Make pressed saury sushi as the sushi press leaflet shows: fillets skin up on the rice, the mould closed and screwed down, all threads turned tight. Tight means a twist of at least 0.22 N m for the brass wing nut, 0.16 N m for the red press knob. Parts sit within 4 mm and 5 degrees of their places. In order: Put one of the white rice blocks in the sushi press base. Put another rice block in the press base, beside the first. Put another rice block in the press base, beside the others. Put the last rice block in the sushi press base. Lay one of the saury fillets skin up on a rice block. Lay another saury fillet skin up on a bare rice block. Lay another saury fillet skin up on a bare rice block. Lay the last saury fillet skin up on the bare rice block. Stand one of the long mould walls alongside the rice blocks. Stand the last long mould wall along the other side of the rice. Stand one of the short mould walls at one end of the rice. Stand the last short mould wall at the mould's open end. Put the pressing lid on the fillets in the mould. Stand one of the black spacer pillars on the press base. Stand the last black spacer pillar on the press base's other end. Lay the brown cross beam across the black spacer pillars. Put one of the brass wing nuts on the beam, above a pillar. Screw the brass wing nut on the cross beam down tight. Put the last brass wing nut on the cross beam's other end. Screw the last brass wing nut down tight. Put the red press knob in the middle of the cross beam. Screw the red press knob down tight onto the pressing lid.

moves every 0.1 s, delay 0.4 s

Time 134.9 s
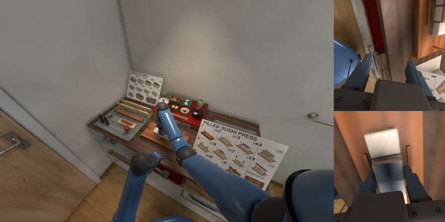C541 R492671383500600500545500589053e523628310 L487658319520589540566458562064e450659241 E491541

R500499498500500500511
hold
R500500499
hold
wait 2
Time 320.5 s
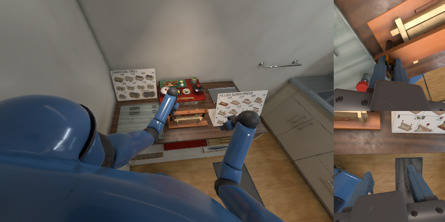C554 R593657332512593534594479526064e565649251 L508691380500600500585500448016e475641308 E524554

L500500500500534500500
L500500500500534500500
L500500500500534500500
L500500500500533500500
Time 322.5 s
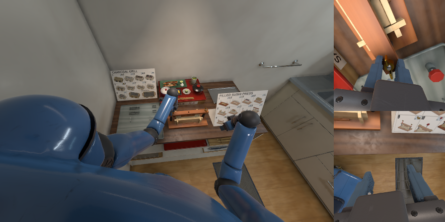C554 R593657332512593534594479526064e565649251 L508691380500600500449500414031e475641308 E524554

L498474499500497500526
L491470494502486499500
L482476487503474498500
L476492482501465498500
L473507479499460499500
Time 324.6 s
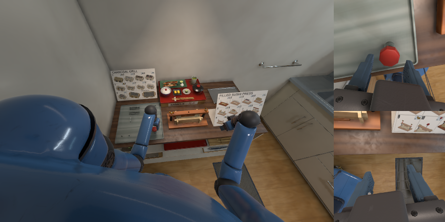C554 R593657332512593534594479526064e565649251 L473704353500600499596500471057e458655276 E524554

L500504501
L500512502501499500500
L500517501
L499517500
L500512500
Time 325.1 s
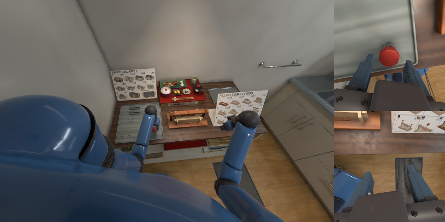C554 R593657332512593534594479526064e565649251 L474704353500600500596500470057e458655276 E524554

L500505500
hold
hold
L500499500500500500460
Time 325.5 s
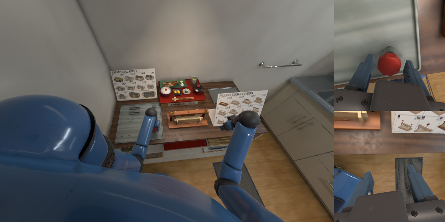C554 R593657332512593534594479526064e565649251 L473711353500600500596500471057e457655275 E524554

L500499500500500500460
L500500500500500500460
L500500500500500500460
L500500500500500500490
L500500500500500500490
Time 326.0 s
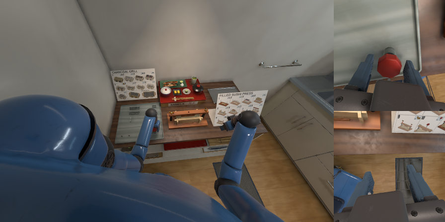C554 R593657332512593534594479526064e565649251 L473711353500600500596500471056e457655275 E524554

L500500500500500500490
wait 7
L501500500
hold
hold
hold
L500488500
L500474500
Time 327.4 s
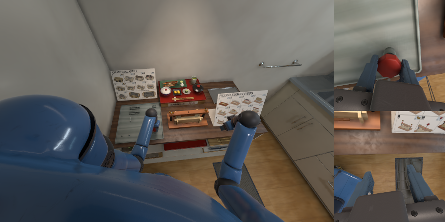C554 R593657332512593534594479526064e565649251 L474711354500600500596500471042e458655275 E524554

L500461500500498500500
L502454501500495500500
L508462504500482500500
L515476507501468499500
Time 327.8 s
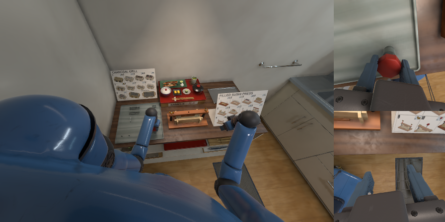C554 R593657332512593534594479526064e565649251 L474708354500600500596500471042e458655275 E524554

L521485510502462498500
L526487512502461498500
L534486514502461497500
L541484516503460496500
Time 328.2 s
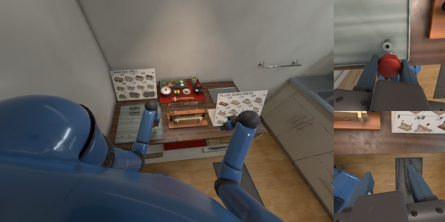C554 R593657332512593534594479526064e565649251 L476691355500600501600500491042e459654279 E524554

L547482517502460496500
L550481518501461496500
L550482519499461496500
L548485519497461497500
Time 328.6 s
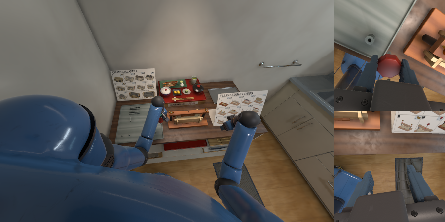C554 R593657332512593534594479526064e565649251 L489685361502600505587496549042e462653285 E524554

L546489518496461498500
L544492518496460499500
L541495517496460500500
L538498517497461501500
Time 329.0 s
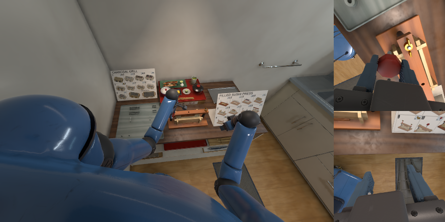C554 R593657332512593534594479526064e565649251 L511677369503600506544493590042e472647297 E524554

L536500517498462501500
L533500516500465500500
L526501512501472499500
L517502508501481499500
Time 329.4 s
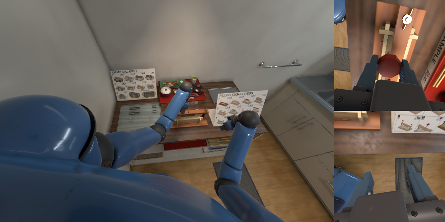C554 R593657332512593534594479526064e565649251 L530674377500600501485499599042e486636310 E524554

L508501504500490500500
hold
hold
hold
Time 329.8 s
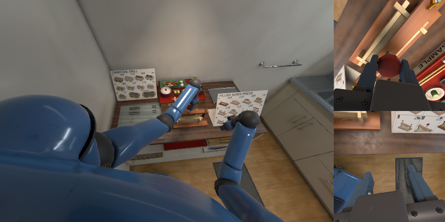C554 R593657332512593534594479526064e564649251 L543675383500600500441500581042e495625318 E524554

hold
L500500500500500499500
L499502500501500499500
L499509500
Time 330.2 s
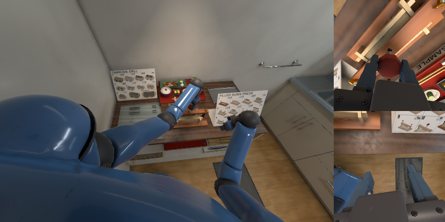C554 R593657332512593534594479526064e565649251 L545675384500600500437500577042e497622320 E524554

L500514500
L500510500
L500503500
hold
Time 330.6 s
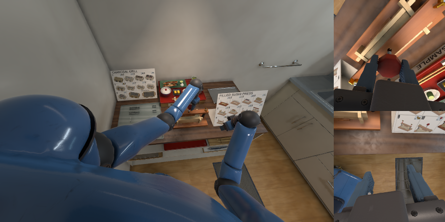C554 R593657332512593534594479526064e565649251 L545676384501600500437500577042e497623319 E524554

hold
L499501500
L500503500
L500505500
L500505500
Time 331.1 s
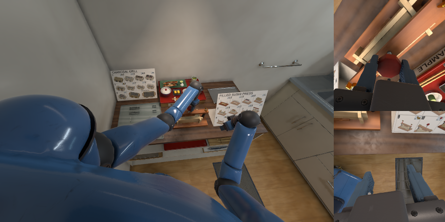C554 R593657332512593534594479526064e565649251 L545680384501600500437500577042e497623319 E524554

L500505500
L500505500
L500505500
L500505500
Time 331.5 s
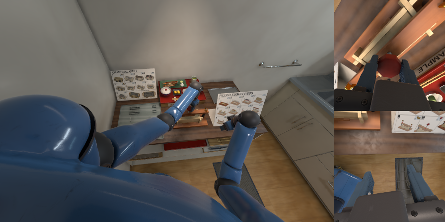C554 R593657332512593534594479526064e565649251 L545681384501600500437500577042e497623319 E524554

L500505500
L500505500
L500504500
hold
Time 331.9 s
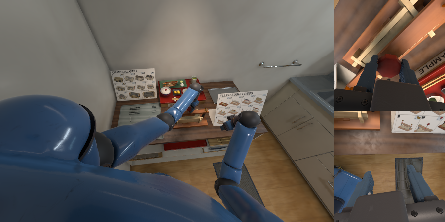C554 R593657332512593534594479526064e565649251 L545684384501600500437500577042e497623319 E524554

L500500501
hold
hold
hold
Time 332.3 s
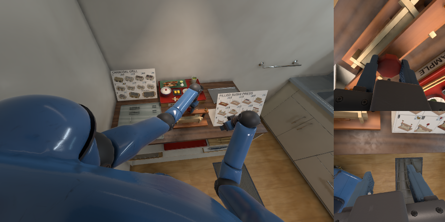C554 R593657332512593534594479526064e565649251 L545685384501600500437500577042e497623320 E524554

hold
hold
L500501500500525500500
L500501501500550500500
L500501501501557500500
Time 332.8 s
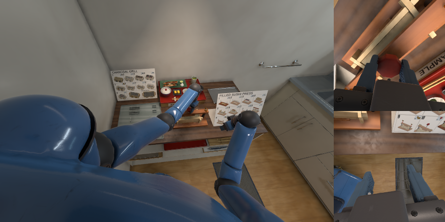C554 R593657332512593534594479526064e565649251 L545685384501600500437500577042e497623320 E524554

L500501501501558500500
L500501501501559501500
L500501500501558500500
L500501500501558500500
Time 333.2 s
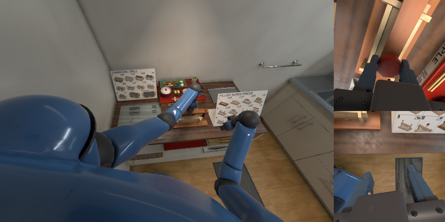C554 R593657332512593534594479526064e565649251 L545685384501600500480500598042e497623320 E524554

L500501500501559500500
L500501500501559500500
L500501500501558500500
L500501500501558500500
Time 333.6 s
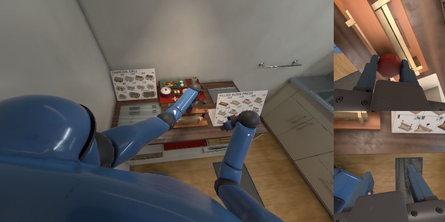C554 R593657332512593534594479526064e565649251 L545685384500600500563500577042e497623320 E524554

L500501500500558500500
L500501500500559500500
L500501500500559500500
L500501500500558500500
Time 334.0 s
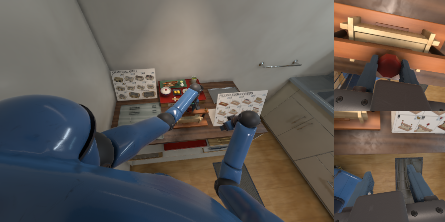C554 R593657332512593534594479526064e565649251 L545685384500600500600500499042e497623320 E524554

L500501500500558500500
L500501500500558500500
L500501500500558500500
L500501501500559500500
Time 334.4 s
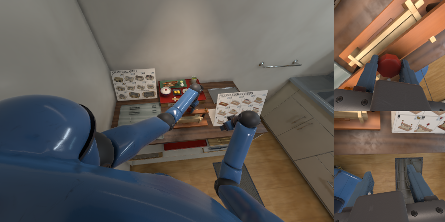C554 R593657332512593534594479526064e565649251 L545685384500600500562500421042e497623320 E524554

L500501501500559500500
L500501501501558500500
L500501501501558500500
L500501501500558500500
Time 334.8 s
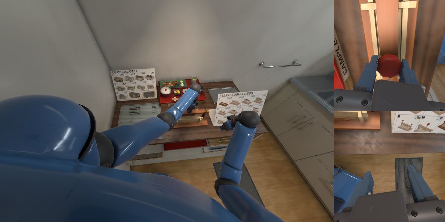C554 R593657332512593534594479526064e565649251 L545685384500600500478500403042e497623320 E524554

L500501501501558500500
L500501501501559500500
L500501501500555500511
L500501501500533500500
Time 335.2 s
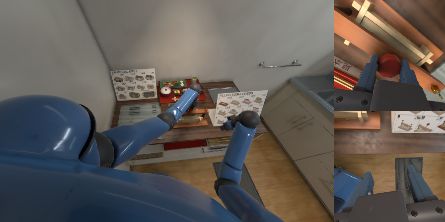C554 R593657332512593534594479526064e565649251 L545685384500600500410500456042e497623320 E524554

L500501501501511500500
hold
L500501501500500500500
L500500500
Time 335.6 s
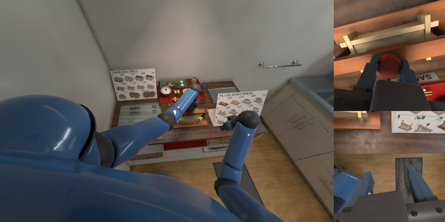C554 R593657332512593534594479526064e565649251 L545685384500600500407500536042e497623320 E524554

hold
hold
hold
hold
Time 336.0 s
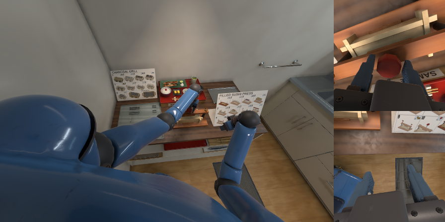C554 R593657332512593534594479526064e565649251 L545686384500600500408500540053e497623320 E524554

L500500500500475500500
L500500500500450500500
L500499500500443500500
L500499500500442500500
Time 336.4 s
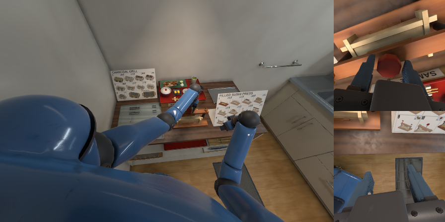C554 R593657332512593534594479526064e565649251 L545685384500600500408500540053e497623320 E524554

L500499500500441500500
L500500500500441500500
L500500500500442500500
L500500500500442499500
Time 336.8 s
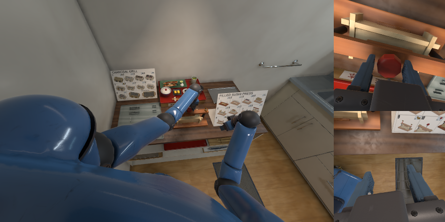C554 R593657332512593534594479526064e565649251 L545685384500600500404500471053e497623320 E524554

L500499500500442499500
L499500499500442500500
L500500499499442500500
L500500499499442500500
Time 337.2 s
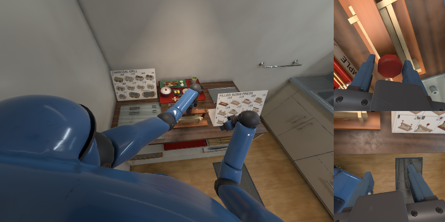C554 R593657332512593534594479526064e565649251 L545686384500600500463500407053e497623320 E524554

L500499500500441500500
L500499500500441500500
L500500500500442500500
L500500500500442500500
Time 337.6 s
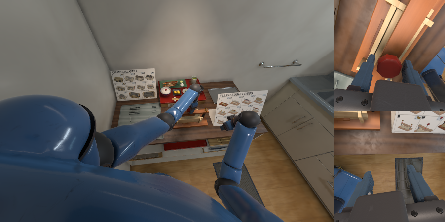C554 R593657332512593534594479526064e565649251 L545686384500600500549500413053e497623320 E524554

L500499500500442499500
L500499500500442499500
L499500500500442500500
L500500500500442500500
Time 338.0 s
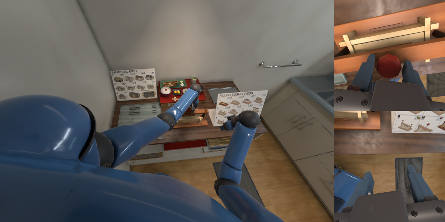C554 R593657332512593534594479526064e565649251 L545686384500600500599500484053e497623320 E524554

L500500499500442500500
L500500499500442500500
L500500500500442499500
L500499500500441499500
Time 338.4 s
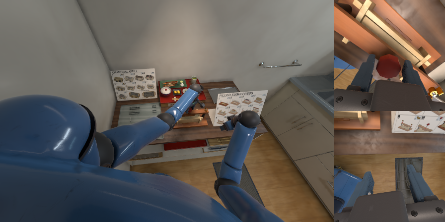C554 R593657332512593534594479526064e565649251 L545685384500600500575500567053e497623320 E524554

L499499500500441500500
L500500500500446500460
L500500500500467500460
L500500500500489500460
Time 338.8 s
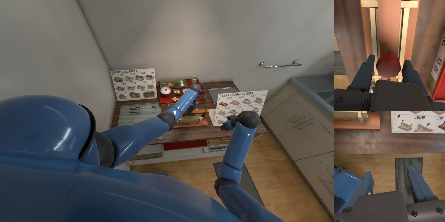C554 R593657332512593534594479526064e565649251 L545686384501600501495499600053e497623320 E524554

hold
L500499499500500500500
L499499500500500500490
L500499500500500500490
